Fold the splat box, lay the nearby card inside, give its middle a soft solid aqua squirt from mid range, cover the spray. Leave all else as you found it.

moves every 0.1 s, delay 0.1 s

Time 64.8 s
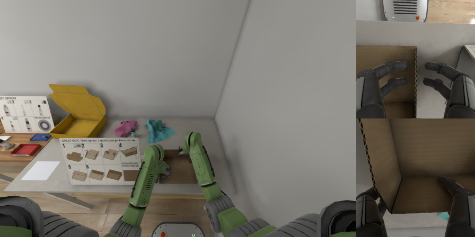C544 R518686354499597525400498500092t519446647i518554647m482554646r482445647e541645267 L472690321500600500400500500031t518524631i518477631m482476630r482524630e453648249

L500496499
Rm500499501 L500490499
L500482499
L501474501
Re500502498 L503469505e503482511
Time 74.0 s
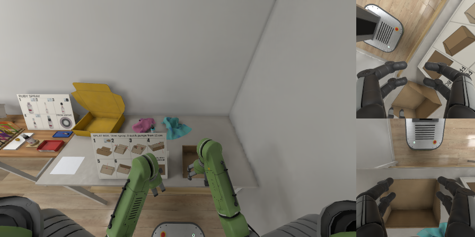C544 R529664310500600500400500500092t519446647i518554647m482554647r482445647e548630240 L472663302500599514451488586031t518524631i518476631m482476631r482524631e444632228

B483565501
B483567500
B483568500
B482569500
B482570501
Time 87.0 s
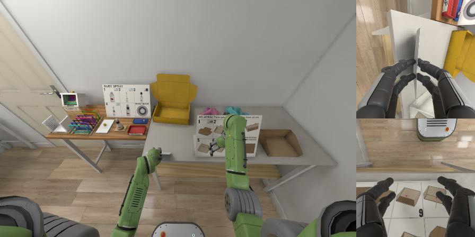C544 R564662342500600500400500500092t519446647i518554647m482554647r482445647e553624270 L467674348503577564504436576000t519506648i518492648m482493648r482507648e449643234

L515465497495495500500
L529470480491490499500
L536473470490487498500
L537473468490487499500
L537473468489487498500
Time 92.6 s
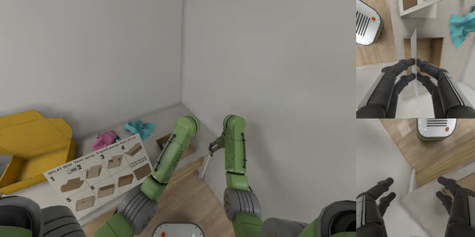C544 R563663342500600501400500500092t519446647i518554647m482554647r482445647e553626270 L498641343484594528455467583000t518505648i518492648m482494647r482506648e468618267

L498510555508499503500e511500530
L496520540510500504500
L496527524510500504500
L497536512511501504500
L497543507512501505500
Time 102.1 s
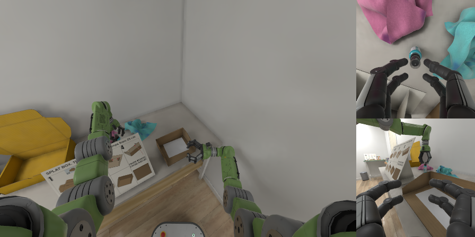C545 R514670349400500506506500600052t519466634i518534634m482534634r482466634e559642275 L393670378500600500558500581028t518522647i518478647m482478647r482522647e423600307

Lt500495500i500506500m500506500r500495500
Lt500495500i500506500m500506500r500495500
Lt500495500i500506500m500506500r500495500
Lt500500499i500501499m500506499r500495500
Lt500500499m500506499r500495500
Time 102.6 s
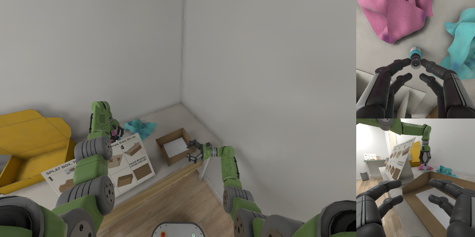C545 R514670349400500506506500600052t519466634i518534634m482534634r482466634e559642275 L393669378500600500558500581017t518517647i518483648m482487647r482515647e423600307

Lm500506500r500495500
Lm500505500r500495500
Lm500505500r500495500
Lr500495500
Lm500501500r500499500
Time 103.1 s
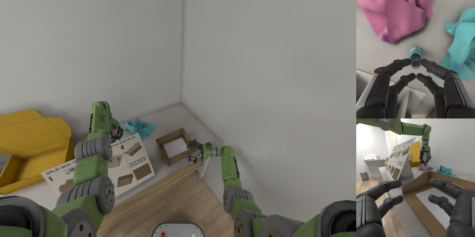C545 R514670349400500506506500600052t519466634i518534634m482534634r482466634e559642275 L393669378500600500558500581019t518518647i518483647m482494647r482509647e423600307

Lt500486494i500521491m500519489r500481489
Lt500473486i500538478m500535474r500465475
Lt500466479i500546466m500544461r500456463
Li500545467m500543463
Lm500542464r500458465
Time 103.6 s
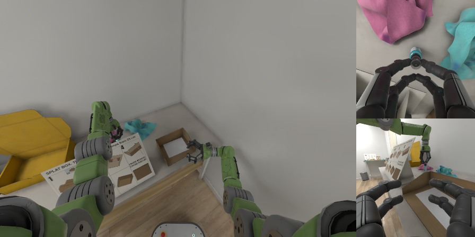C545 R514670349400500506506500600052t519466634i518534634m482534634r482466634e559642275 L393669378500600500558500581014t518515645i518485646m482497645r482506645e423600307

hold
hold
hold
hold
hold
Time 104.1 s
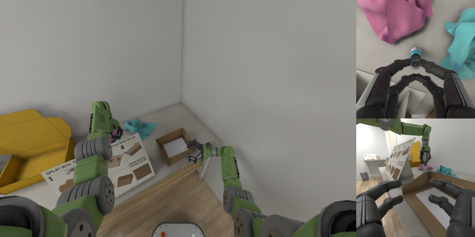C545 R514670349400500506506500600052t519466634i518534634m482534634r482466634e559642275 L393669378500600500558500581013t518514645i518485646m482497645r482506645e423600307

hold
hold
hold
hold
hold
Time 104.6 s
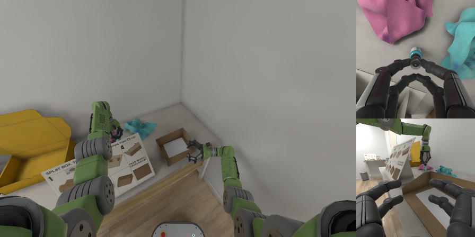C545 R514670349400500506506500600052t519466634i518534634m482534634r482466634e559642275 L393669378500600500558500581013t518514645i518485646m482497645r482506645e423600307

hold
L501499498
hold
hold
hold
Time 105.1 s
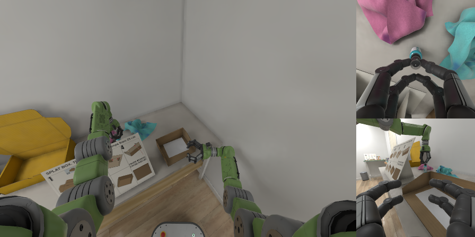C545 R514670349400500506506500600052t519466634i518534634m482534634r482466634e559642275 L393670378500600500558500581013t518514645i518485646m482497645r482506645e423600307

L501488499
L502477499
L506471499
L513473497500501500500
L528473497500502500500
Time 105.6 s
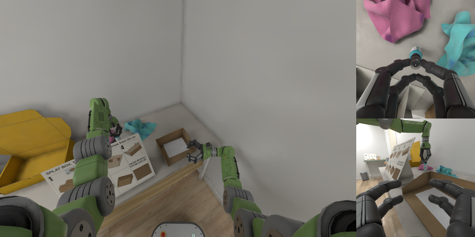C545 R514670348400500506506500600052t519466634i518534634m482534634r482466634e559642275 L394663378500600500558500581013t518514645i518485646m482497645r482506645e423598306

L542475497499503500500
L550476497499503500500
L551477497499503500500
L551477496499504500500
L551478497500504500500
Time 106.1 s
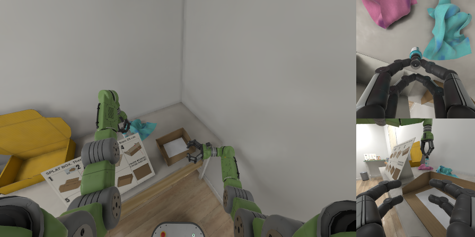C545 R514670349400500506506500600052t519466634i518534634m482534634r482466634e559642275 L413650377500600500562500578013t518514645i518485646m482497645r482506645e434597303

L552484498500504499500
L553491498499504499500
L554495499499504499500
L554495499500504500500t501468481i500546467
L552496496500504500500
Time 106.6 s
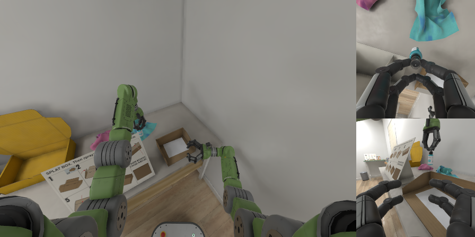C545 R514670349400500506506500600052t519466634i518534634m482534634r482466634e559642275 L440643377500600500568500574013t518514645i518485646m482497645r482506645e446596301

L550497492500505499500
L549496486500505499500
L549497481499505500500
L548498475500506500500
L546499471500506499500
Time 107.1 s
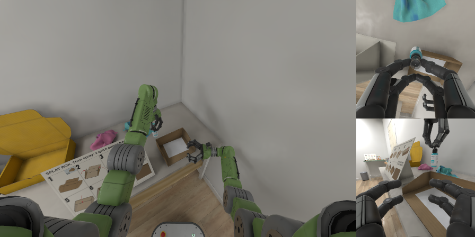C545 R514670349400500506506500600052t519466634i518534634m482534634r482466634e558642275 L467642372500600500574500568013t519514645i518485646m482497645r482506645e457597297

L543502469500506499500
L542505468499506500500
L541510468499507500500e514506480
L540514468499507499500
L536516470499506499500
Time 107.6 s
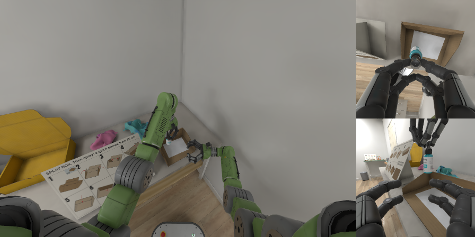C545 R514670349400500506506500600052t519466634i518534634m482534634r482466634e558642275 L490644357500600501581500559013t519514645i518485646m482497645r482506645e466601285

L532515473500505500500
L521509481500504500500
L511505489
hold
R499499499 L500500498
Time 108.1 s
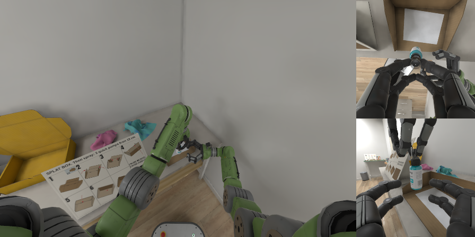C544 R514670349400500506506500600052t519466634i518534634m482534634r482466634e558642276 L504651345500600500585500552013t519514645i518485646m482497645r482506645e469606278

hold
hold
hold
hold
hold
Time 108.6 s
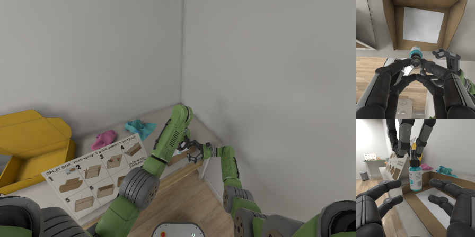C545 R514670349400500506506500600052t519466634i518534634m482534634r482466634e558642275 L504651345500600500585500552013t519514645i518485646m482497645r482506645e470606278

L498499499t499469481i501546466
hold
hold
hold
R489499499 L499500498
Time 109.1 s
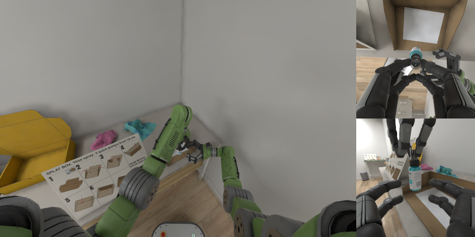C545 R514670349400500506506500600052t519466634i518534634m482534634r482466634e558642275 L504651345500600500585500552013t518515645i518485646m482497645r482506645e469606278

R478499500
R473499500 L499499498
R474499500t500503498i500498497m500497497r500503497
R479499500t500506497i500495497m500495497r500505497
R484499500
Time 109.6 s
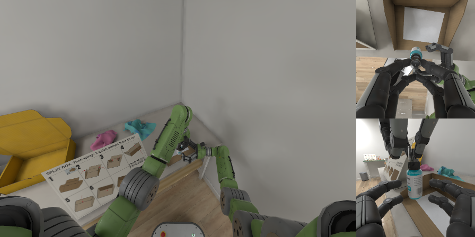C545 R504670349400500505505500600051t518467633i518534633m482533633r482466633e555642274 L504651345500600500585500552013t518515645i518485646m482497645r482506645e469606278

R492499499t500502499i500496499m500496499r500504499
R497499499i500495500m500495500r500505500
Rt500502500i500494500m500495500r500505500
Rt500506500i500495500m500495500r500505500
Rt500505500i500494500m500495500r500505500
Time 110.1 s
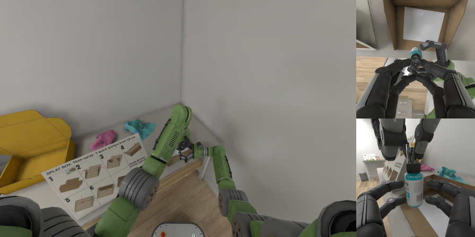C545 R500670350400500505505500600038t518472631i518526631m482526631r482474631e553643274 L504651345500600500585500552013t518515645i518485646m482497645r482506645e469606278

Ri500494500m500495500r500505500
Rt500497500i500494500m500499500r500501500
Rt500506496i500488494m500488494r500512494
Rt500515491i500477485m500477486r500524485
R499500498t500521488i500470477m500470479r500532478
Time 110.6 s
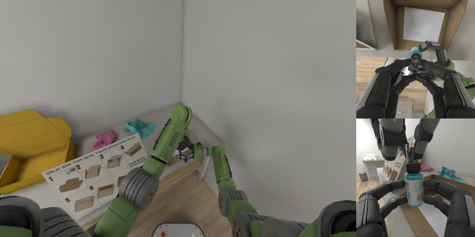C545 R500670350400500506506500600029t518475630i518521631m482522630r482477631e554643274 L504651345500600500585500552013t518515645i518485646m482497645r482506645e469606278

Ri500471479m500471481
R499499499
R499499499
hold
hold
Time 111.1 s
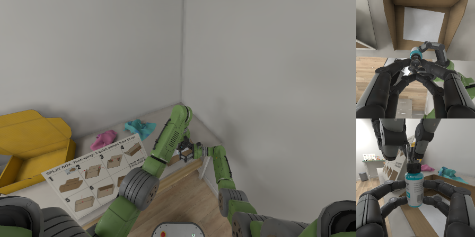C545 R500670349400500506506500600028t519477630i518520630m482520629r482477630e553643274 L504651345500600500585500552013t518515645i518485646m482497645r482506645e469606278

hold
hold
R498499499
hold
hold
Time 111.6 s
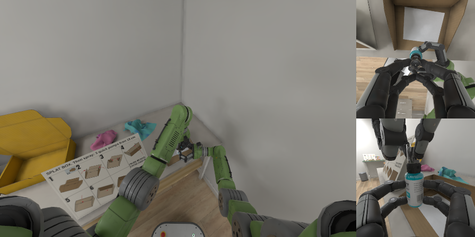C545 R500670349400500506506500600027t519477630i518520630m482521629r482477630e553643274 L504651345500600500585500552013t518514645i518485646m482497645r482506645e469606278

hold
L500494498
L500487498
L499480499
R499499498499500499500 L499477500
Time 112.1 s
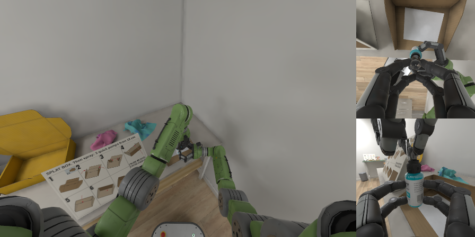C545 R500670349400500506506500600027t519477630i518520630m482521629r482477630e553643274 L504648345500600500585500552013t518514645i518485646m482497645r482506645e469605278

R500500496492500498500 L497483506
R501501493485500496500 L494493512
R502501492482500495500 L492499515
R502501492482500495500 L492499516
R501500492481500495500 L492499515
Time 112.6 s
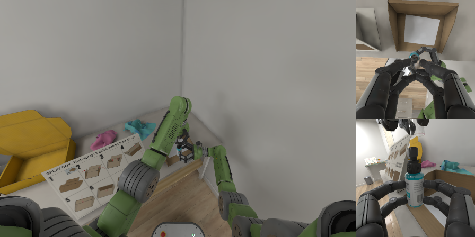C545 R500671347400507505506520598027t519477630i518520630m482521629r482477630e553643270 L502642350500600500585500552013t518515645i518485646m482497645r482506645e470600283

R501500492481500495500 L492498515
R501500492481500495500 L492498515
R502501492482500495500 L493499515
R502501492482499495500 L493502513
R501501492481499495500e500501501 L494505511e499500506
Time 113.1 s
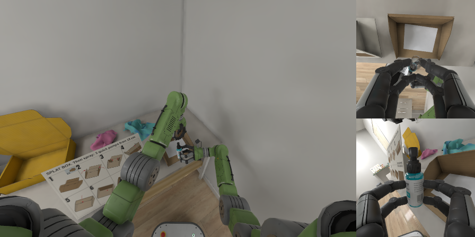C545 R501672344401516502509548587027t518477630i518520630m482521629r482477630e553643268 L499642358500600500586500552013t518515645i518485646m482497645r482506645e470598289

R501500492481500495500 L496511506e499505505
R501501491481500495500 L498516503e500511502
R501501492482500495500 L499520500e499515501
R501501492483500495500e500499504 L499522499
R501500495489500497500e500502503 L499522498e500509500
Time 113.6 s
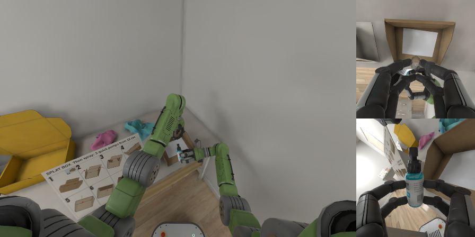C545 R502673340403524495515574566027t518477630i518520630m482521629r482477630e553643268 L497649362500600500585500552013t518515645i518485646m482497645r482506645e470602291

Re500501503 L499520498e499513499
L500516496
L501513493
R498497502 L503510487
R498495504 L504511483
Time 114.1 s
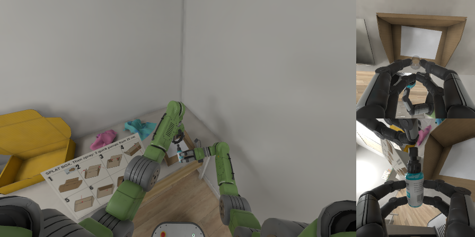C545 R503673339404526492517580558027t518477630i518520630m482521629r482477630e553642268 L497658360500600500585500552013t518515645i518485646m482497645r482506645e469608288

R498494505500500500500 L503508486
L502506491
R499495503 L501501499
R500497501 L499497505
R500498500 L498497505
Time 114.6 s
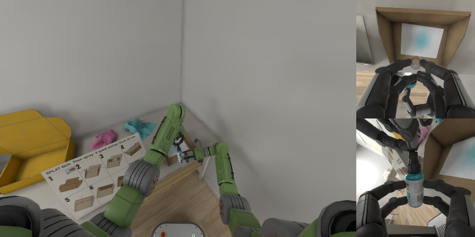C544 R503673339404526492516580558027t518477630i518520630m482521629r482477630e553642269 L498659359500600501585500552013t518515645i518485646m482498644r482507645e469609287

L499500500
R498497501 L502504492
R498495504 L503508485
R498494505 L503508486
R498494504 L503505491
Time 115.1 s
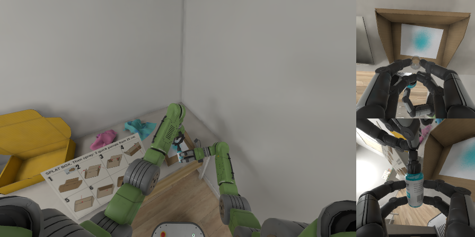C545 R503673339404526491516580558027t518477630i518520630m482521630r482477630e553642268 L497659358500600502585499552013t518515645i518485646m482498644r482507645e469609286

R499495503 L501501499
R500497501 L499498506
R499498500 L498497505
L499500500
R499497501 L501504491
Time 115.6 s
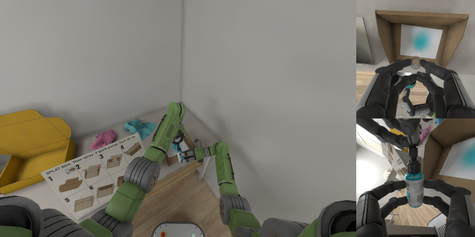C545 R502673339404526492517580558027t518477630i518520630m482521630r482477630e553642268 L497658360500600500586500552013t518515645i518485646m482498644r482507645e469608289

R498495504 L503508485
L503508486
L503505491
R499496503 L501501499
R500497501501500500500 L499495506
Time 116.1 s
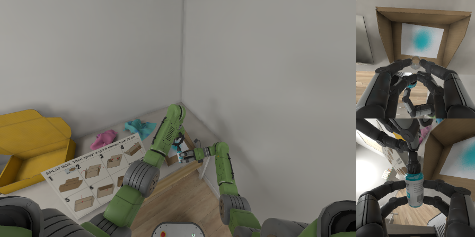C544 R503673339404526492516579558027t518477630i518520630m482521630r482477630e553642269 L498659359500600502585499552013t518515645i518485646m482498644r482507645e469609288

R500497500506500501500 L498485506
R499496501511500503500 L499475503
R499497499514500504500 L499468502
R499496499515500504500 L499468500
R499496500515500504500 L499472499
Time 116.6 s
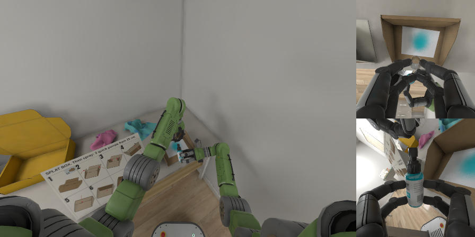C545 R502671339403523495514571569027t518477630i518520630m482521630r482477630e553643266 L497651361500600500586500552013t518515645i518485646m482498644r482507645e470603290

R498496502515500504500 L500478496
R498497502515500504500 L502487494
R499497501515500504500 L503494491
R499496501515500504500 L504498488
R499496500514500503500 L504499487
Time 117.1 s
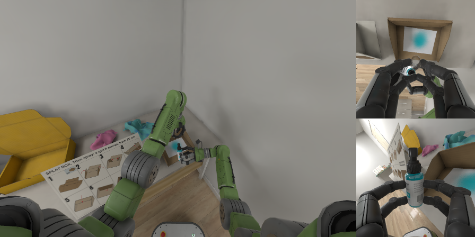C545 R502670340401517501509551585027t518477630i518520630m482521630r482477630e553644265 L498641359500600500585500552013t518515645i518485646m482498644r482507645e470598289

R499497500509500502500 L504500487
L504501487
L504501487
L504501487
L504500487
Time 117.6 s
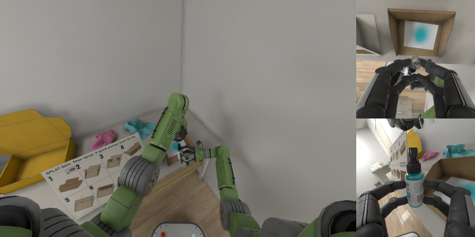C545 R502669341401513503508540591027t518477630i518520630m482521630r482477630e553645265 L501642352500600500585500552013t518515645i518485646m482498644r482507645e470600284

L504501486
L505501486
L505501487
L504500487
L503500488
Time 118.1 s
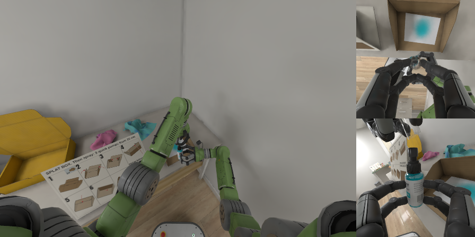C544 R502669341401513503508540591027t518477630i518520630m482521630r482477630e553645265 L503642346500600500585500552013t518515645i518485646m482498644r482507645e470601279

L502500492
L501500496
hold
hold
hold
